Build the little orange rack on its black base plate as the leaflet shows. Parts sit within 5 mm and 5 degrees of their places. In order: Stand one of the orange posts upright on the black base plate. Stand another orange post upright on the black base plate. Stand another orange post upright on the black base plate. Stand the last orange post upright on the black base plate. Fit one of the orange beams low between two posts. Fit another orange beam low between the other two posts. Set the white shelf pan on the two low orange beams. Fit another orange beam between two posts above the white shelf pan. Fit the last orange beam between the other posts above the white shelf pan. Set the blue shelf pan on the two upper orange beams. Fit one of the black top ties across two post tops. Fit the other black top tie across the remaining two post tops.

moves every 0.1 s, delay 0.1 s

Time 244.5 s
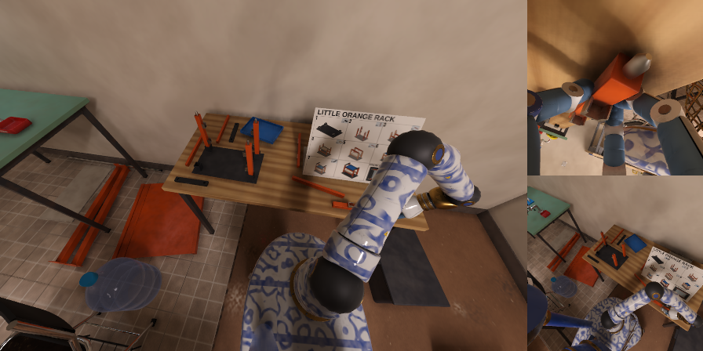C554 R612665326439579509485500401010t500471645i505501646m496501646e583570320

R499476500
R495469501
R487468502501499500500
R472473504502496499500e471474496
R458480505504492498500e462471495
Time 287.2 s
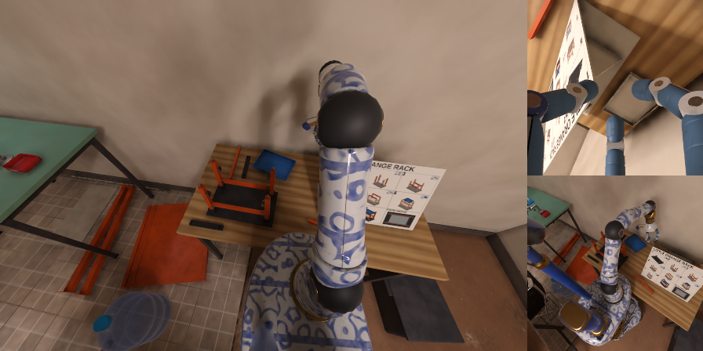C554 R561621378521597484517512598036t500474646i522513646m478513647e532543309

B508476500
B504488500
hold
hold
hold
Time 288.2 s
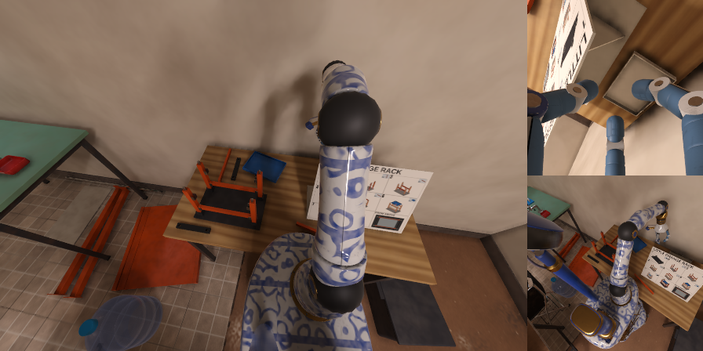C554 R565622380521596483518513597036t500474646i522513646m478513647e534546313

R543527511499500505500
R542533509500501506500
R538536507501500507500
R535539505501500508500
R533542503502500508500
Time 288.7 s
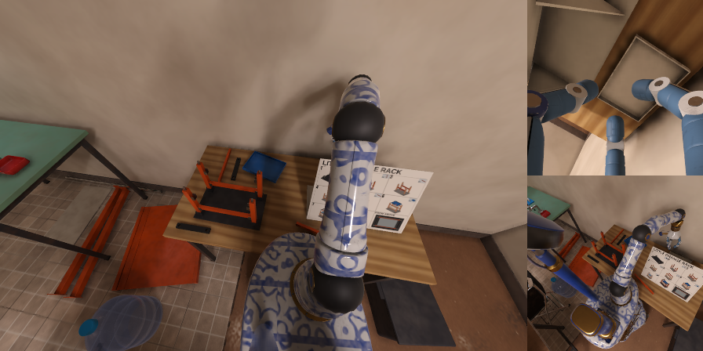C554 R586637385511597480517518597036t500474646i522513646m478513647e548558325

R531544502502500508500
R526543501502500507500
R520542501502500505500
R513535500501500502500
R507525500
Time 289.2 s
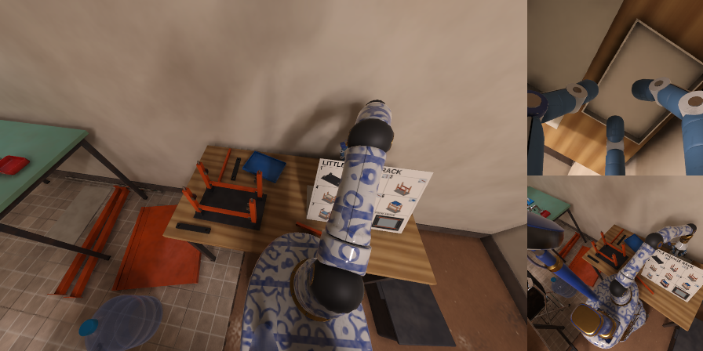C554 R601660387497598482515518597036t500474646i522513646m478513647e563573331

R502513500
hold
hold
R500499500
R501501499t500502500i498499500m502499500
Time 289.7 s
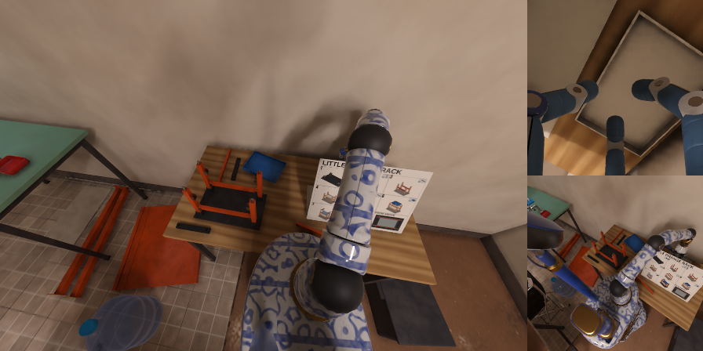C554 R602667387497598482515518597036t500474646i522513646m478513647e565576333

R504510496i496498499m504498499
R508520493t500508497i489494495m511493495
R510526492t500501499i498499499m502499499
R510528491t500506498i493496497m507496497
R507525492t500497502i505503503m495503503
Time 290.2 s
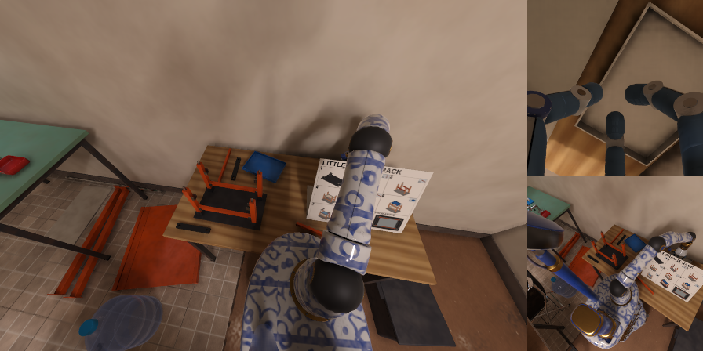C554 R605675384497598482515518597021t500479645i515509644m485509644e567579333

R504520494t500501500i499499500m501499500
R502517496t500497502i505503503m495503503
R501517497t500498501
R500517497
R500515497
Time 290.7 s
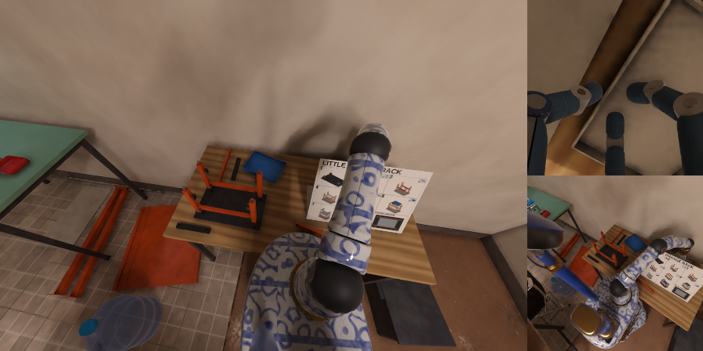C554 R608686381497598482515518597027t500478646i519511646m481511646e569584334

R500509498
hold
hold
Rt500505500i496498500m504498500
hold
Rt500505500i495498500m504498500
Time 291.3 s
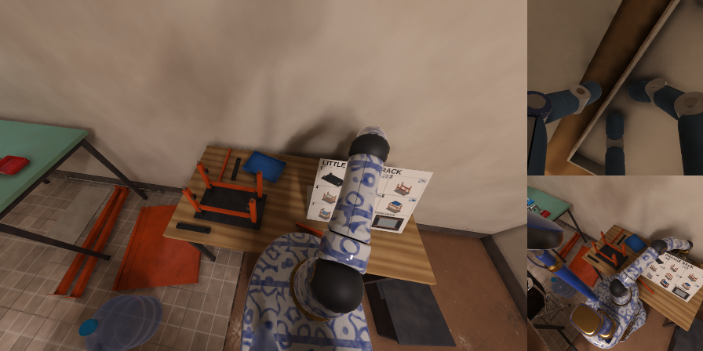C554 R608690381497598483515518597028t500478647i519511647m481511647e570586335

Rt500505500i496498500m504498500
Rt500505500i496498500m504498500
Rt500505500i496498500m504498500
Rt500505500i496498500m504498500
Rt500499500i496498500m504498500
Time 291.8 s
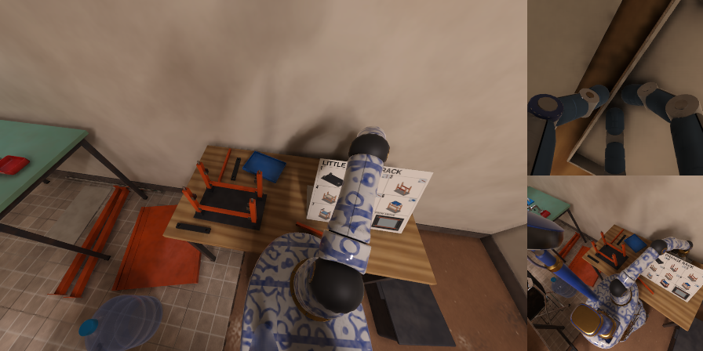C554 R608690381497598483515518597014t500485647i513507646m487507646e570586335

Ri496498500m504498500
Ri496498500m504498500
Rt500499500i496498500m504498500
Ri496498500m504498500
Ri496498500m504498500
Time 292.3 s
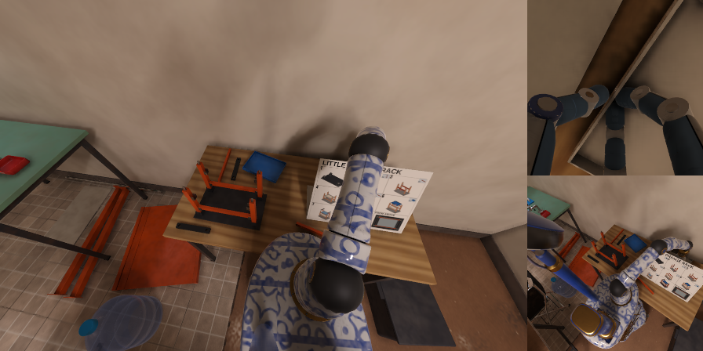C554 R608690381497598482515518597006t500485647i508504646m492504646e570586335

Rt500507497i492496495m508496495
Rt500519491i479488484m521488484
Rt500528483i468482470m532482470
Rt500529481i467482467m533482467
hold
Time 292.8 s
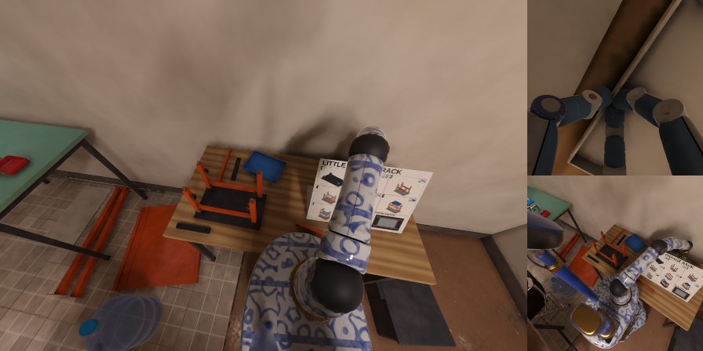C554 R608690381497598483515518597000t500488646i505502646m495502646e570586335

hold
R500489502500500500500
R500476504
R500466505
R499461506t500526482
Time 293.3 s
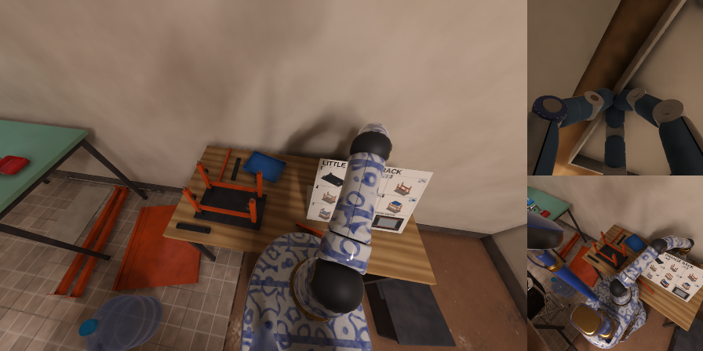C554 R608683382497599483515517597000t500490645i505503645m495503645e569583334

R494454506
R488450505
R481449503e482473492
R476452501
R471454498
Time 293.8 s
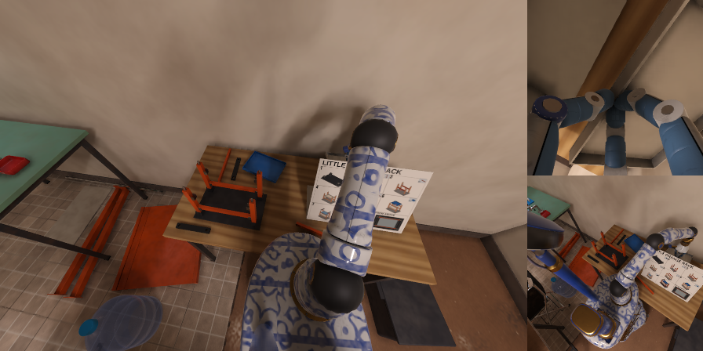C554 R602658384497599483515517597000t500491644i505503646m495503646e564571330

R469456496
R466459494
R464461494500500501500
R461462492500500504500
R461464490499500506500
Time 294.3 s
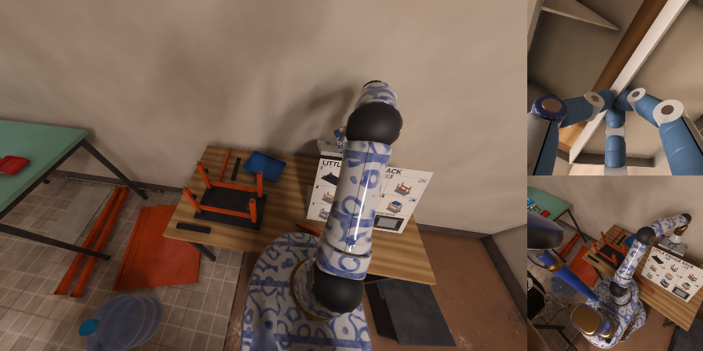C554 R584636381497599483515517597000t500491644i505503646m495503646e553555322

R460467489499500508500
R459468488499500510500
R458469487500500510500
R458471486500501510500
R456473485500501510500
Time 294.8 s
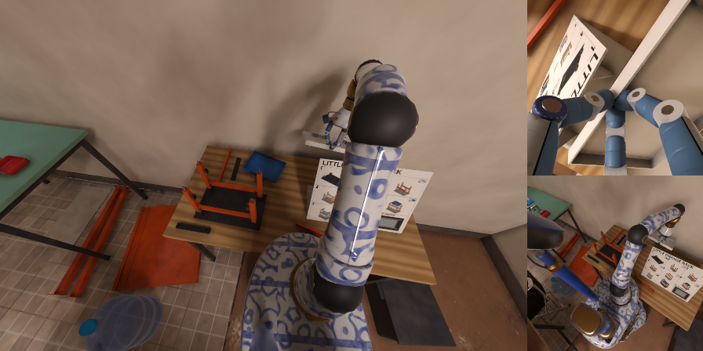C554 R561618375482597483512519597000t500491644i505503646m495503646e546544311

R456475484500501510500
R455476483500501510500
R455477483501501509500
R454479482501501508500
R453481480501502508500
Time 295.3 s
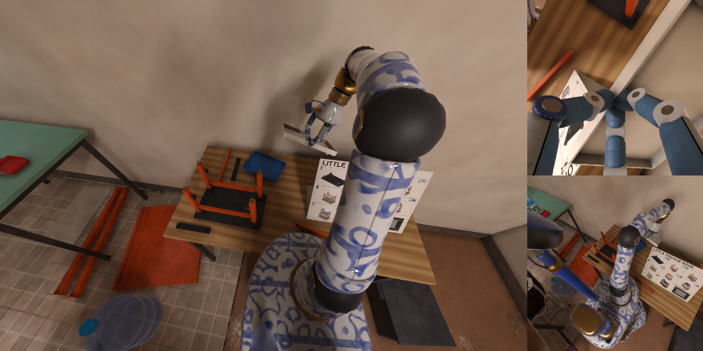C554 R537605365466593484511521597000t500491644i505503646m495503646e542536298

R454483480502502507500
R453484479503502506500
R452487478503502504500
R452489477503502503500
R452492477504502501500
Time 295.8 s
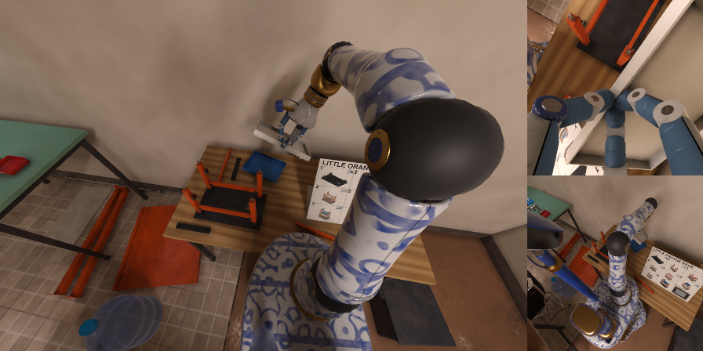C554 R512597354457590489513518598000t500491644i504504646m495503646e538530281

R452495477504502499500
R452499477505503497500
R452503477506503495500
R452508476508502493500
R453513478509502490500
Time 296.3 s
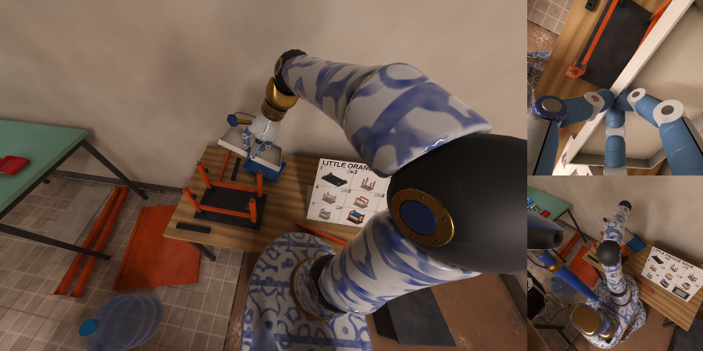C554 R486597341463593500518507598000t500491644i504504646m495503646e537527266

R455520480509502487500
R458526482509502486500
R462533485510502485500
R467538487510501484500
R473543491509501484500
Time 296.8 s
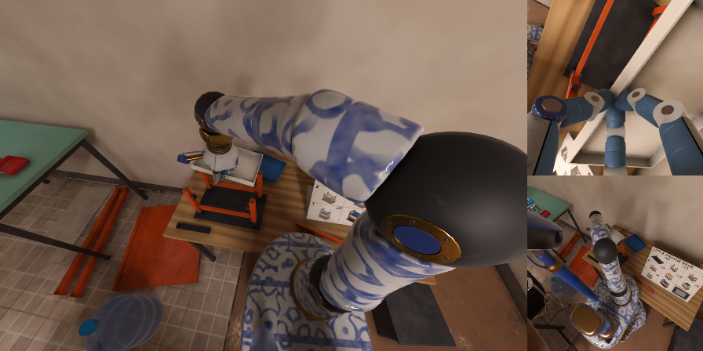C554 R465611331488598518520485597000t500491644i504504646m495503646e532528267

R478547493508501486500
R485548496505500491500
R492546498502500496500
R497538499
R500527500
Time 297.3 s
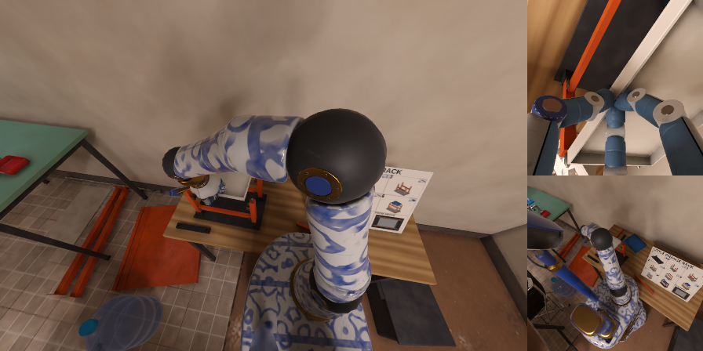C554 R456636329505596527516473595000t500491644i505504646m495503646e517533282

R501514500
hold
hold
R501499500501500500500
hold
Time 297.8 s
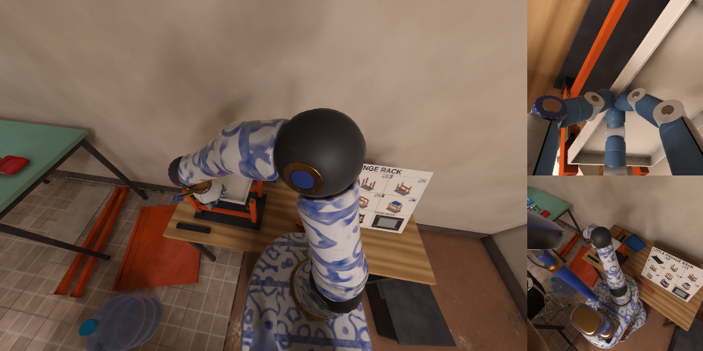C554 R456641329505596527517473595000t500491644i505504646m495503646e514535285

hold
R500506501500499500500
R500512501500498500500
R500516501
R500517501
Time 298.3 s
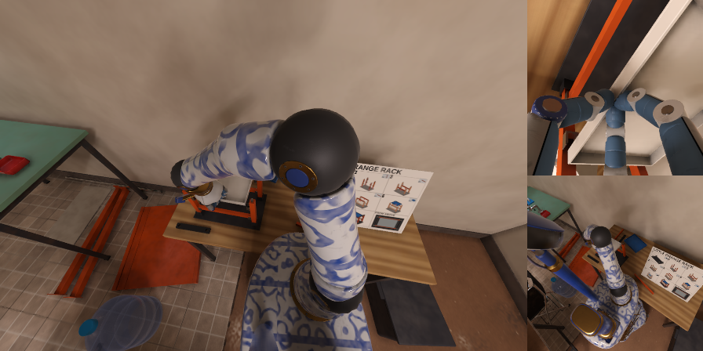C554 R456645329505596527515472595000t500491644i505504646m495503646e513535285

R500519500
R500522499
R500527499
R500531500
R500528500
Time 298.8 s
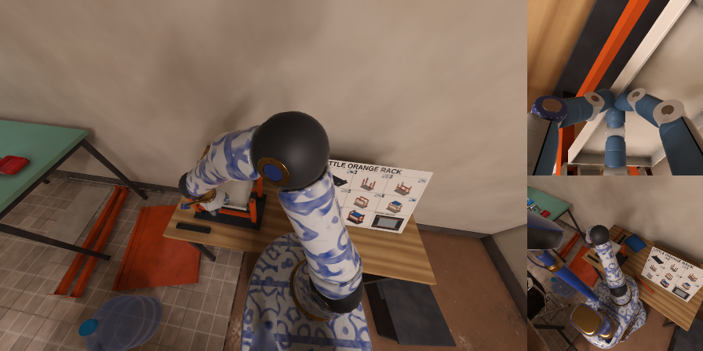C554 R456658329505596527515472595000t500491644i505504646m495503646e507539290

R501522500
R501515499
R500512500
R500511500
R500509500
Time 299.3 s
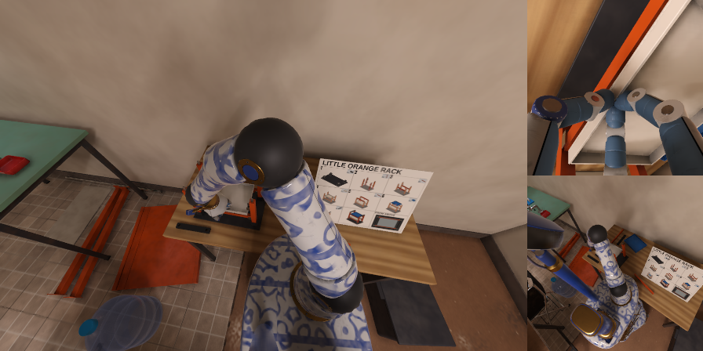C554 R456668329505596527515472595000t500491644i505504646m495503646e501544293

R500505500
hold
R500501500
hold
Rt500524484i468481469m532481469
Rt500516489i477486479m523486479
Rt500499498i498498494m502498494
Rt500487502i514507500m487507500
Rt500485503i515507501m485508501
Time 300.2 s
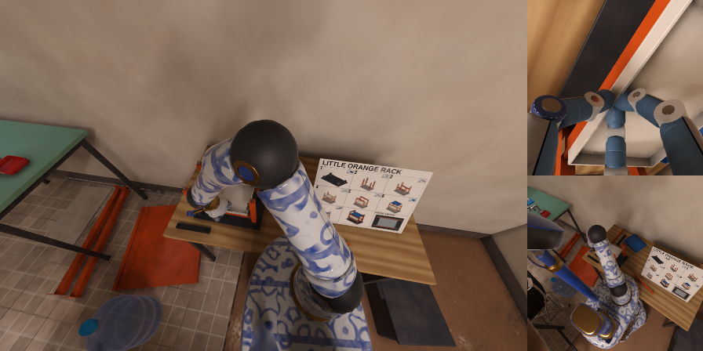C554 R456670329505596527515472595000t500490644i505504645m495504645e499545294

Rt500485504
Rt500494502
Rt500499500i503502501m497501501
Rt500502500
hold
Rt500501500
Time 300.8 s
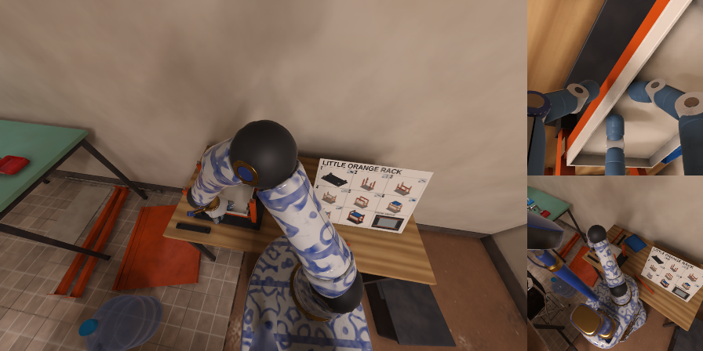C554 R456670329505596527515472595031t500476647i520512646m480512647e499545294

hold
hold
R500488497t500497500i503501500m498501500
R500476495500501500500
R501472501501505502500t500498500i502501500
R502475512502510503500m499501500
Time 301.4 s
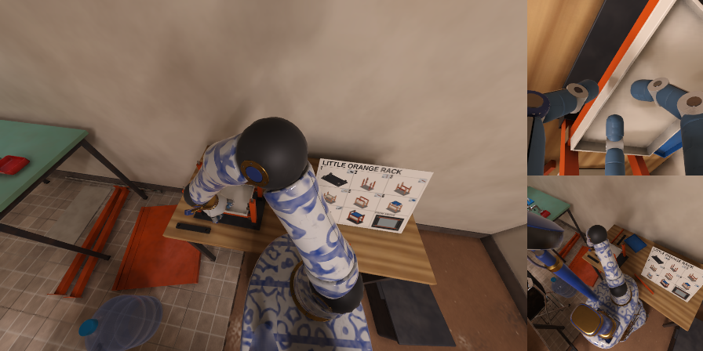C554 R456664328505596528516472595035t500474647i522512647m478512647e502543292

R506483526503515504500
R510489538504518505500
R513493543504518506500
R514495544503518506500
R516495543503518507500
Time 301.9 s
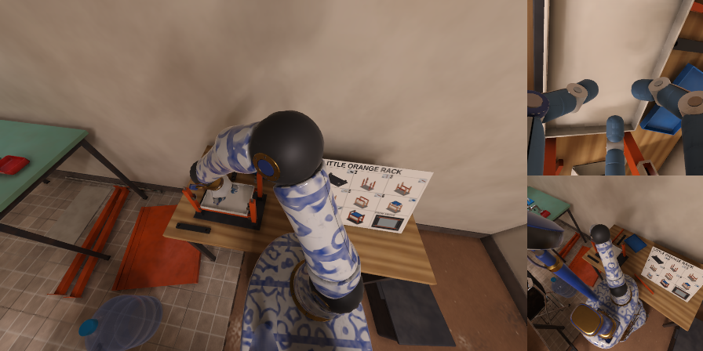C554 R460656345504595532546470584036t500474647i522513647m478513647e507541292

R518496542504517507500
R519496540504517507500
R520496539504517508500
R521496537503518509500
R522495535503517508500
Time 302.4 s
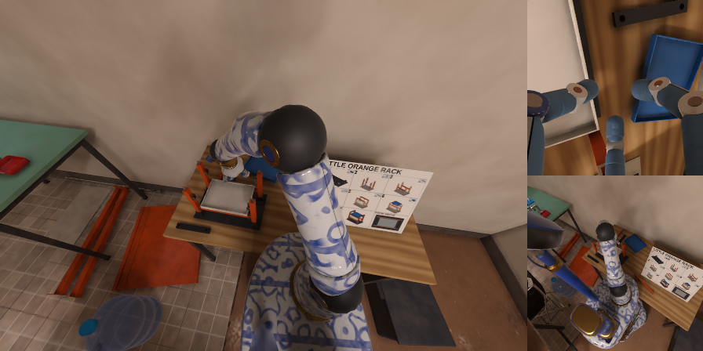C554 R470654368502593536574474562036t500474647i522513647m478513647e509543299

R522496534503517508500
R523497533502517509500
R523497533502517509500
R523497532502517509500
R523498531502516510500
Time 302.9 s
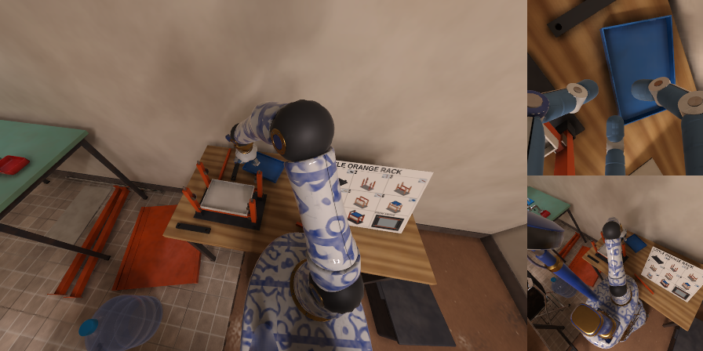C554 R481652386499592538593486534036t500474647i522513647m478513647e514545305

R524498532501516510500
R524499532501516510500
R522501531501516510500
R520502530501516510500
R518503527500515510500
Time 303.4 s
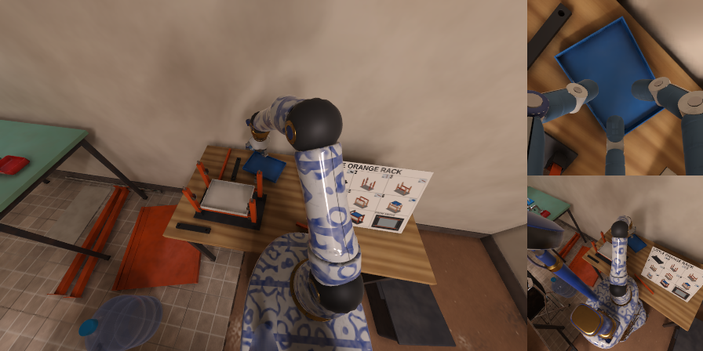C554 R493652403494591540600504505036t500474647i522513647m478513647e521549314

R514505521500510507500
R510505516500506504500
R504503508501503502500
R501501502
hold
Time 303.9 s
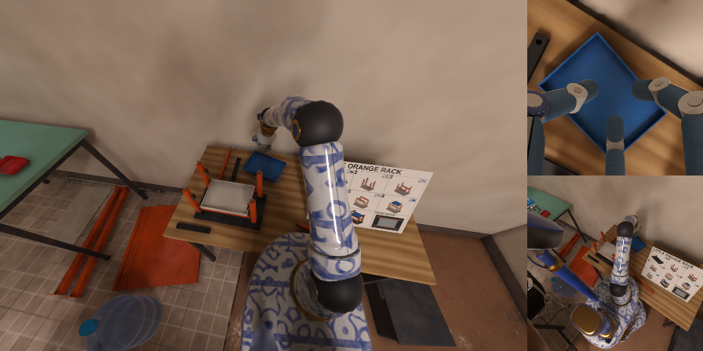C554 R498655412491591541599514490036t500474647i522513647m478513647e525554320

hold
B500501500
B501506500
B502515500
B503525500
B503535500
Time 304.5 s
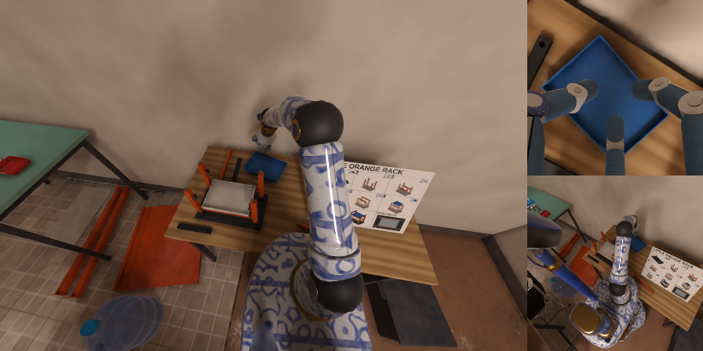C554 R498654412491591541599514490036t500474647i522513647m478513647e524554320

B504543500
B505549500
B506551501
B506551501
B505549500
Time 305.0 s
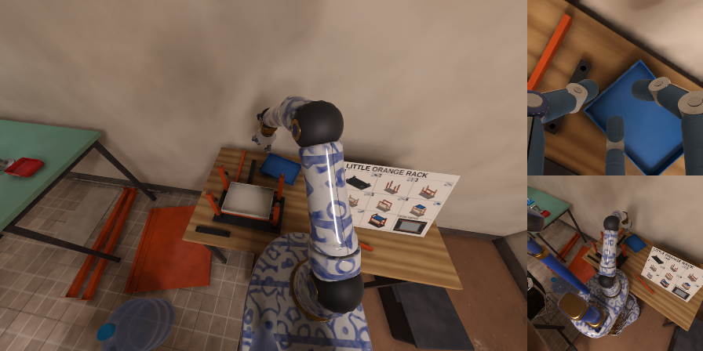C554 R498654412491591541599514490036t500474647i522513647m478513647e525554320

B505544500
B504538500
B503529500
B502519500
B501509500
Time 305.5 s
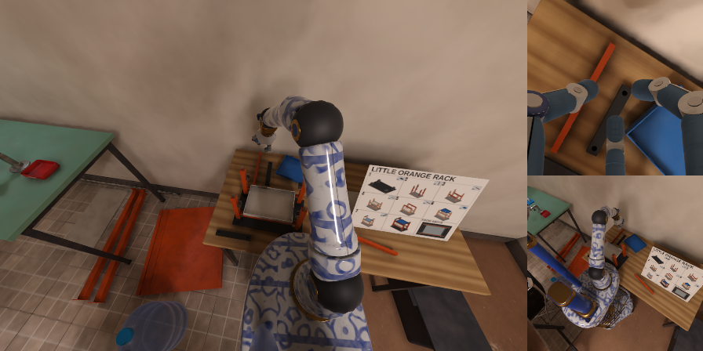C554 R498654412492591541599514490036t500474647i522513647m478513647e525554320

hold
hold
hold
hold
R498509497496500499500
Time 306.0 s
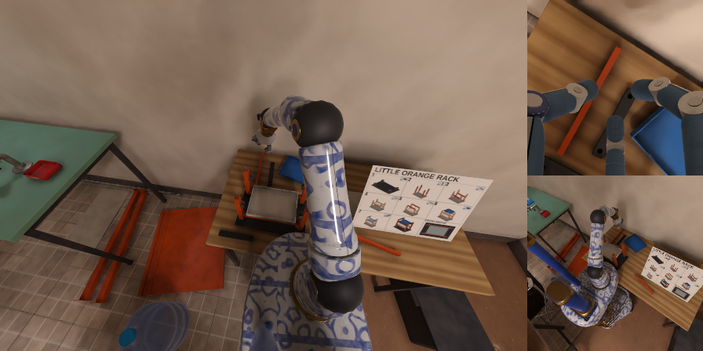C554 R498654412491591541599514490036t500474647i522513647m478513647e524554320

R497518494492500498500
R494527493488500498500
R493533491485500498500
R493537490484500497500
R493538490484500497500
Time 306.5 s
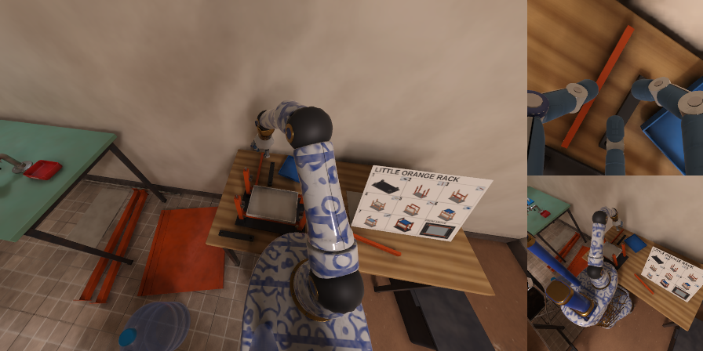C554 R496665408494596526599509489036t500474647i522513647m478513647e522562327

R494534490486500497500
R495529492488500497500
R496523495492500498500
R497520497495500499500
R499518498
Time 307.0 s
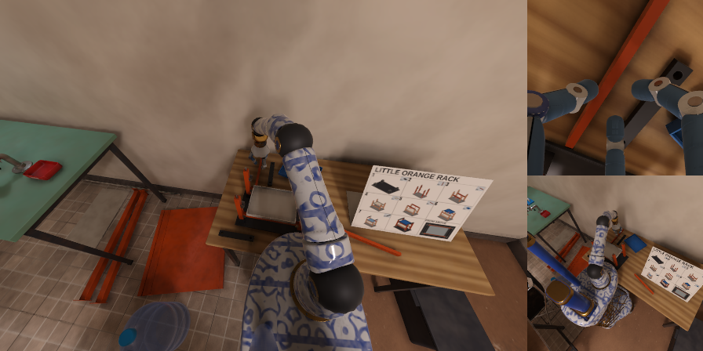C554 R493681403500600503599501487036t500474647i522513647m478513647e518579335

R500518499499500500500
R500517500
R500515500
R500508500
hold
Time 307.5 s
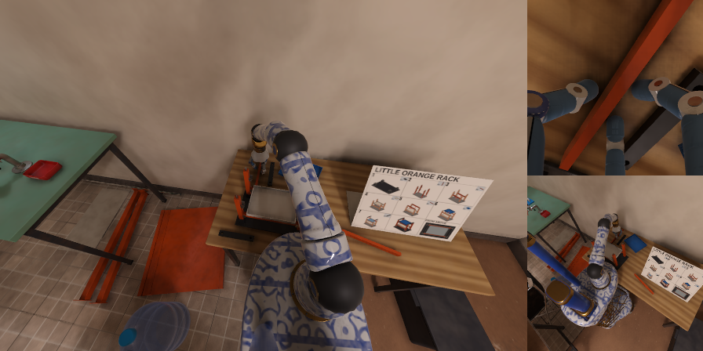C554 R493691402500600499599499487036t500474647i522513647m478513647e517586338

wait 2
R500500500
Rt500506500i496498500m504497500
hold
Rt500506500i496498500m504497500
Rt500506500i496497500m505497500
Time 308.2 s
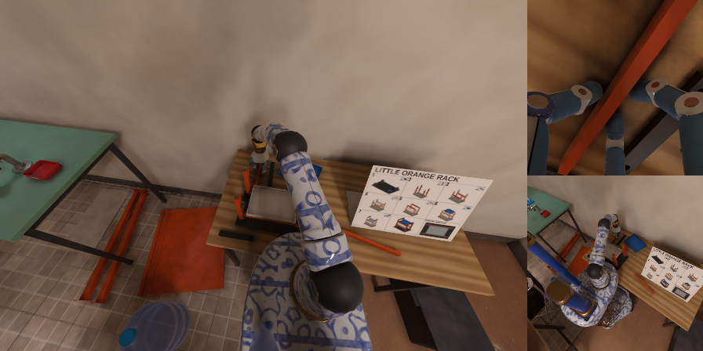C554 R493693402500600500599500487028t500479647i519511647m480511647e517587338

Rt500506500i496497500m505498500
Rt500506500i496498500m505498500
Rt500500499i495498500m505497500
Ri495497499m500499499
Rt500499499i495496499
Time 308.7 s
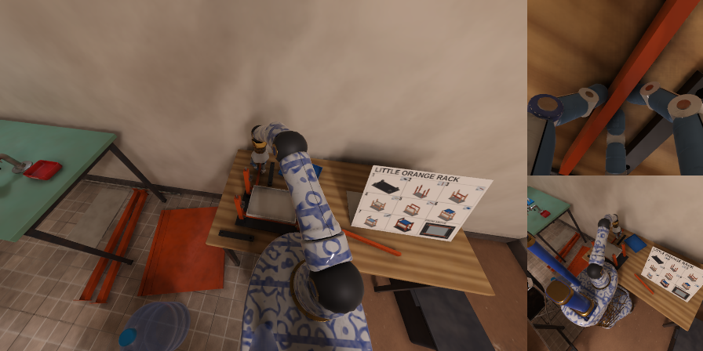C554 R493693402500600500599500487018t500483647i515509647m486509647e517587338

Ri495496500
Rm499500500
Ri495496500
Ri494496499
Ri498498498
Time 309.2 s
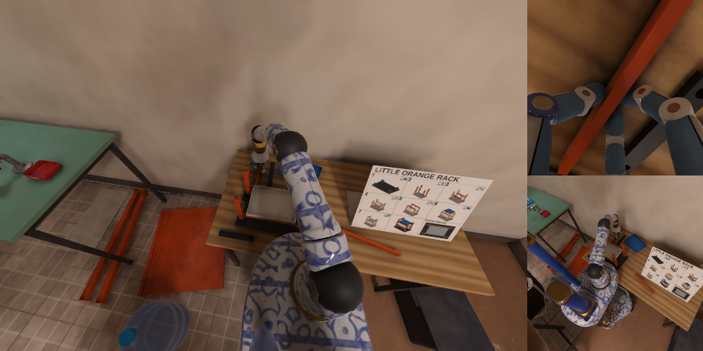C554 R493693402500600500599500487016t500481647i510507648m485509646e517587338

Rt500513494i485490490m514492493
Rt500524487i474483478m526485482
Rt500531480i468479468m533481472
Ri473479472m527483475
Ri471479470
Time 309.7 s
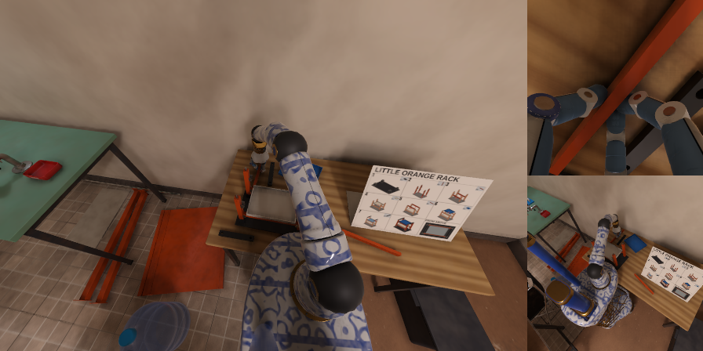C554 R493693402500600500599500487005t500484646i502506644m492506643e517587338

Rt500529482m527483476
hold
Rt500528482
hold
R500492500
R500481500
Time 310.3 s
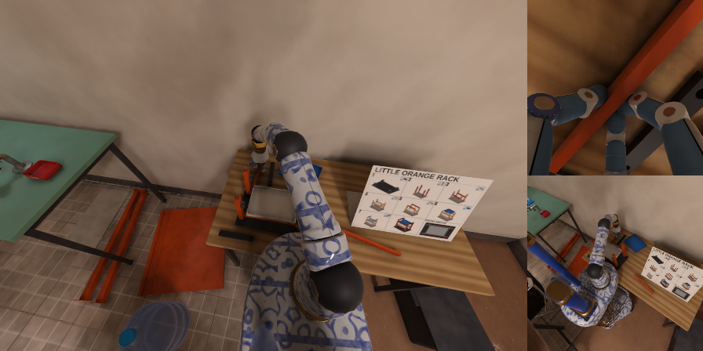C554 R493692402500600500599500487005t500484646i502506644m492506643e517587338

R499471498500496500500
R498465495500488500500
R497463490500479500500e510471489
R497462483500469500500
R497460478500463500500
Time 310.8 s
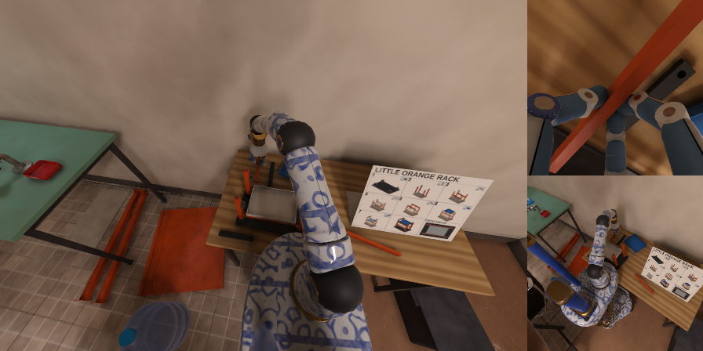C554 R492676399500600500599500510005t500484646i502506644m492506643e519576334

R498459476500461500500
R498459477499460500500
R498459479499461500500
R497461481499462500500
R497465484499463499500
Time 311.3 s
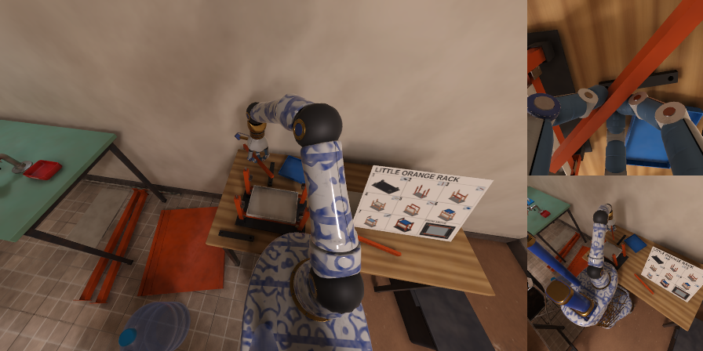C554 R491654388499600501568500573005t500484646i502506644m492506643e526557324

R498474488499468499500
R497486492499475500500
R498495496499485500500
R499499499499494500500
hold
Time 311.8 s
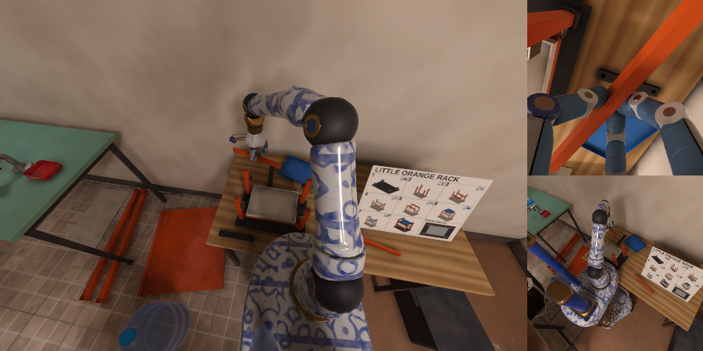C554 R489645383500600500529500596005t500484646i502506644m492506643e530551319

hold
R500500500500500500500 B500499500
B496494500
B490485500
B484474500
